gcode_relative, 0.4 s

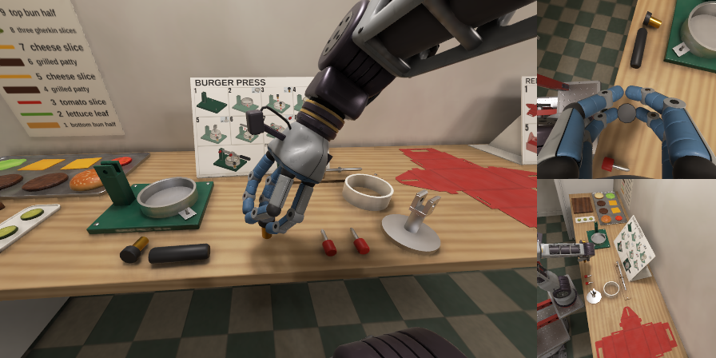R 547 91 91, 2 53 -85, 100 -3 0, 1, tips 19 -11 143, 18 7 142, -18 19 147, -18 -19 146. Base. Head -21 31. Camera 332 158 291, 80 -31 -51, -36 -93 0

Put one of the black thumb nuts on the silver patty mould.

G91 G1 X-0.3 Y0.0 Z7.4 A0.0 B0.0 C0.0 S19.0
M100 (thumb) 0.0 -0.5 1.5
M100 (index) 0.0 3.7 2.4
M100 (middle) 0.0 2.9 2.6
M100 (ring) 0.0 -1.6 2.0
